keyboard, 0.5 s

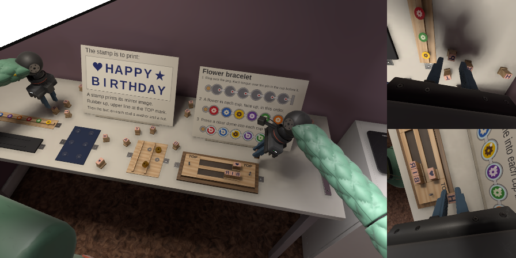R 264 836 574, -42 90 9, 21 0 98, 17. L -602 854 833, 0 100 0, 36 0 93, 36. Camera 1724, 2 78 63, 100 -3 0

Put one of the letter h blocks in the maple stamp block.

R> a95 f3 s23 q2 x17 L> a1
